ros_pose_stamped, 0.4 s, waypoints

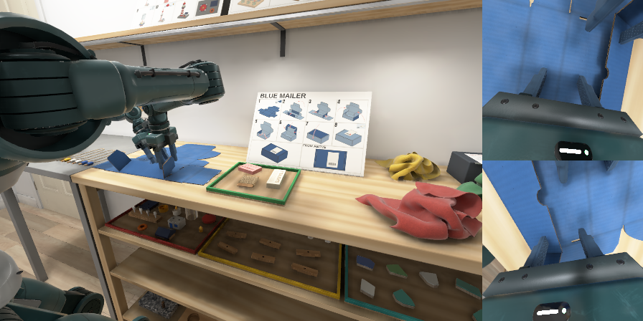R 493 -9 37, 13 0 -99, 99 1 13, 60. L 552 88 18, 1 -51 -86, -100 -1 -1, 59. Base. Camera -132 -590 321, 86 39 -34, 40 -91 -3
right_pose: {position: {x: 0.4933, y: -0.0085, z: 0.0365}, orientation: {x: 0.703, y: 0.708, z: 0.047, w: 0.046}}
right_gripper: {position: 0.0596}
left_pose: {position: {x: 0.5523, y: 0.0875, z: 0.0181}, orientation: {x: 0.684, y: -0.680, z: 0.189, w: 0.184}}
left_gripper: {position: 0.0595}
base: {forward: 0.0000, left: 0.0000, turn_left: 0.000}

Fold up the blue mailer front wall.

right_pose: {position: {x: 0.4864, y: -0.0104, z: 0.0435}, orientation: {x: 0.701, y: 0.710, z: 0.050, w: 0.050}}
left_pose: {position: {x: 0.5493, y: 0.0886, z: 0.0042}, orientation: {x: 0.685, y: -0.683, z: 0.181, w: 0.179}}
left_gripper: {position: 0.0604}
base: {forward: -0.0005, left: -0.0003, turn_left: 0.000}
